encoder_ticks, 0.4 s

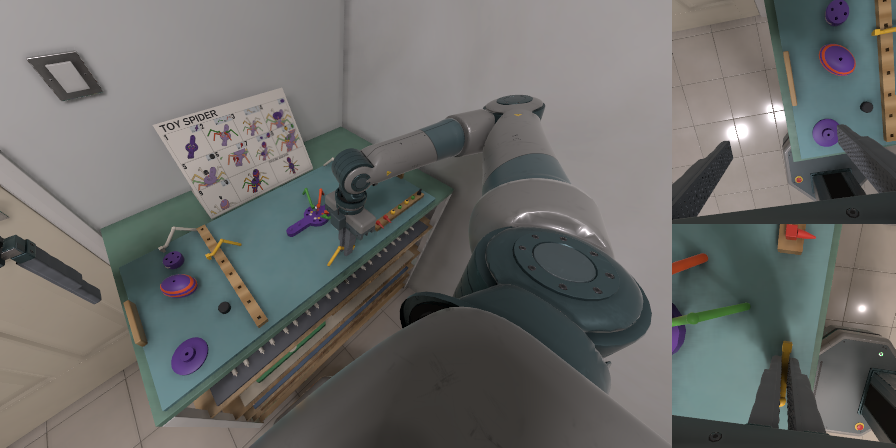R joints 82 68 -97 139 -103 81 162, 392 -312 838, 0 3 -100, -100 -1 0, 8. L joints 96 47 -77 125 104 -102 80, 476 214 1033, 0 0 -100, 0 -100 0, 128. Torso joints 661. Base. Head -39 49. Camera 115 -50 1383, 51 -41 -76, -63 -78 0
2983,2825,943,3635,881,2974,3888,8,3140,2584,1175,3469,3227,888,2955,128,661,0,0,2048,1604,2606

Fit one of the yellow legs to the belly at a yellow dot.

3009,2829,962,3641,920,2995,3886,0,3140,2584,1175,3469,3227,889,2955,128,661,0,0,2048,1605,2606
